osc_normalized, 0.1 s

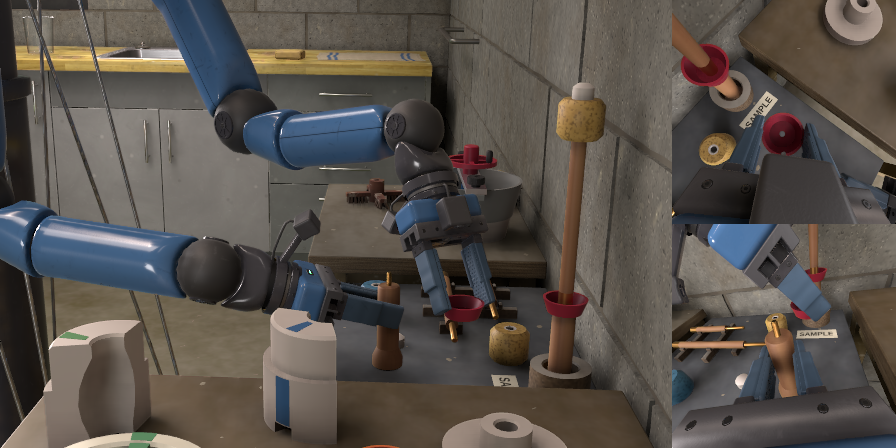R 564 -87 846, 83 48 -28, 50 -87 0, 25. L 655 -85 873, 41 -41 -82, -72 -70 -1, 49. Base. Camera 849 -1054 1244, -33 90 -28, 94 35 1

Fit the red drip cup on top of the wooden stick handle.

[0.092, 0.056, 0.002, -0.003, -0.004, 0.020, 1.00, -0.038, 0.033, 0.136, -0.005, 0.012, -0.030, -0.02, 0.000, 0.000, 0.000]
